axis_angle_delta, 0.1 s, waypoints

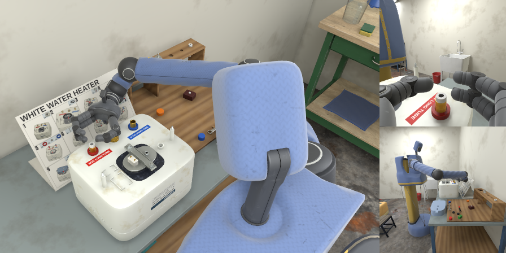R 683 -80 261, -56 83 0, 83 56 -5, 30, tips 0 -27 158, 15 26 160, -15 25 160. Base. Camera -63 298 1113, 47 -54 -70, -71 -70 7

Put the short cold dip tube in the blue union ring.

position: 0.5 -0.6 0.5; rotation: 0.67 0.72 0.20 0.2; thumb: 0.0 0.0 0.0; index: 0.0 0.0 0.0; middle: 0.0 0.0 0.0
base: 0.0 0.0 0.0
